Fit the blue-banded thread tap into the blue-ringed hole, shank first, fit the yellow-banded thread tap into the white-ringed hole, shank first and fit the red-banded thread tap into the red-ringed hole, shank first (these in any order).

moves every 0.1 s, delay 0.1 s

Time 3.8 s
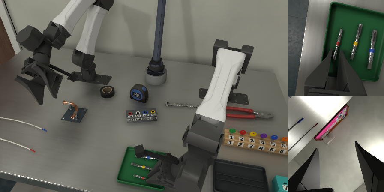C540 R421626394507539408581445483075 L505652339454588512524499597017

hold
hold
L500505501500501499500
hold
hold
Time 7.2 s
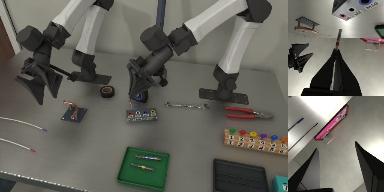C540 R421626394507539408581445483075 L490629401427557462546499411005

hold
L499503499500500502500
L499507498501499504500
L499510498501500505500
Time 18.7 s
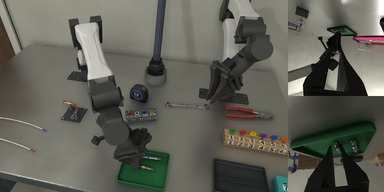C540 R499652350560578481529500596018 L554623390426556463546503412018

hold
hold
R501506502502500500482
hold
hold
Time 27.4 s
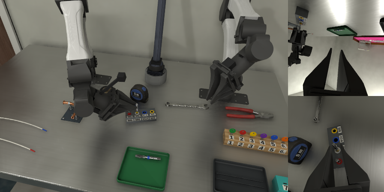C540 R495636400577563510512502401020 L554622390426556463547503412018

R510495437498503513505
R515508435499502513500
R516515437500502513500
R516521439500502513500
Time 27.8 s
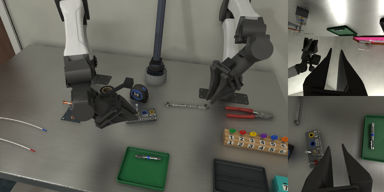C540 R498632381566575507509501400025 L554622390426556463547503412018

R514524444499502513500
R510525458499502512500
R506523475499502510500
R503516489
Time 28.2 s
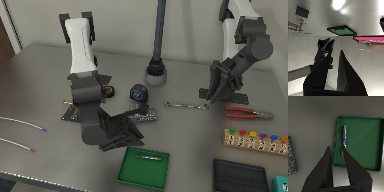C540 R503639361555584504506500400025 L554622390426556463547503412018

hold
hold
R500503500501500501500
hold
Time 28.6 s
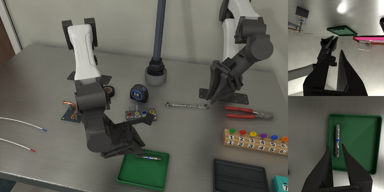C540 R504642358551586502505500400025 L554622390426556463547503412018

hold
R501507500501500502500
R500514500502500503500
R499520501502500504500
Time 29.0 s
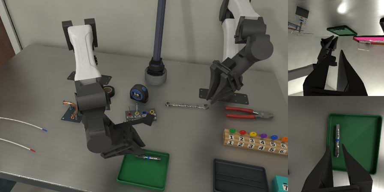C540 R503643358551586503505500400025 L554622390426556463547503412018

R498523503503500503500
R499521502502500502500
R500519502501500502495
R501515501
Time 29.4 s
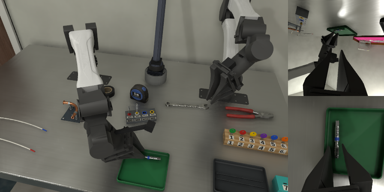C540 R503649359548588505505503400025 L554622390426556463547503412018

R501512501
hold
hold
hold
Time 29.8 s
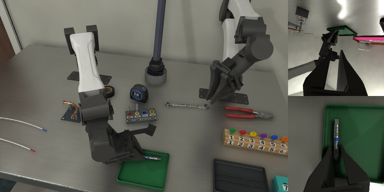C540 R503652359547588504505502400020 L554622390426556463547503412018

hold
hold
R500506501501500500480
hold
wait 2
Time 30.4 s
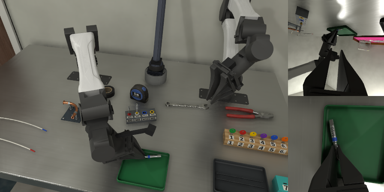C540 R503652358547588504505502400009 L554622390426556463547503412018

hold
hold
R500494503499498502500
R500482504497496505500
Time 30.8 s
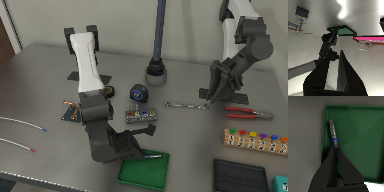C540 R503652358547588504505502400009 L554622390426556463547503412018

R498471507492491511500
R499462511486487517500
R500457519481482522500
R501457527479480525500
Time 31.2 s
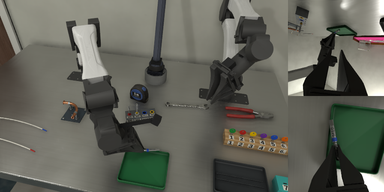C540 R502645362533594501516495401009 L554622390426556463547503412018

R501459534479479526500
R500464540480479527500
R500470545480480528500
R500474547480480528500
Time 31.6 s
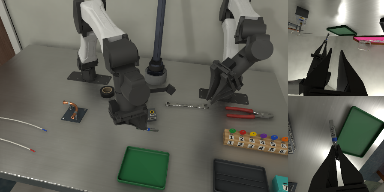C540 R503632373505598482544481412009 L554622390426556463547503412018

R500478549479479528500
R501481548480479527500
R501486544479480527500
R502490538479480526500
